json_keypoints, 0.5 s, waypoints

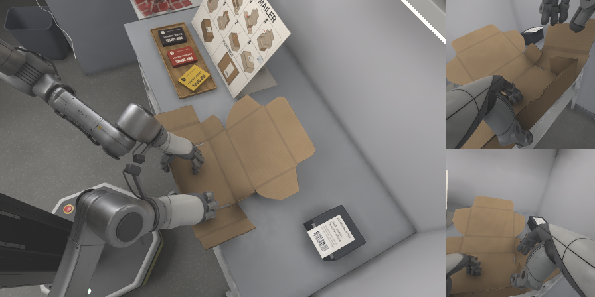R 423 -155 962, 22 31 -92, 88 -46 6, 49, tips 13 18 134, 25 83 136, 6 83 135, -11 84 131. L 436 -27 822, -12 -20 -97, -94 34 4, 69, tips 12 -8 134, 25 -93 136, 8 -92 135, -11 -93 130. Base. Camera 361 -311 1622, 26 34 -90, 90 -42 10
{"right": {"points": [396.0, -192.6, 1072.4, 392.4, -139.1, 959.7, 453.2, -171.1, 963.5], "thumb": [13.2, 18.2, 134.1], "index": [25.0, 83.1, 135.9], "middle": [6.4, 83.2, 135.0], "ring": [-11.4, 83.9, 131.0]}, "left": {"points": [449.8, -2.8, 938.9, 394.0, -12.3, 824.2, 477.5, -42.0, 820.4], "thumb": [11.6, -7.9, 133.6], "index": [24.7, -93.2, 135.7], "middle": [7.6, -92.4, 134.5], "ring": [-10.9, -93.2, 130.5]}, "base": [0.0, 0.0, 0.000]}

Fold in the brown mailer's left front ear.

{"right": {"points": [420.7, -172.7, 1044.2, 377.7, -129.0, 931.5, 465.1, -153.7, 925.3], "thumb": [10.9, 6.2, 134.1], "index": [25.0, 95.5, 135.4], "middle": [6.4, 95.7, 135.3], "ring": [-11.4, 96.3, 131.0]}, "left": {"points": [450.2, -1.6, 926.4, 389.8, -11.4, 814.4, 471.7, -39.7, 806.5], "thumb": [12.0, -9.2, 133.9], "index": [24.7, -92.6, 135.7], "middle": [6.3, -90.7, 135.5], "ring": [-11.4, -87.6, 131.2]}, "base": [0.0, 0.2, 0.000]}
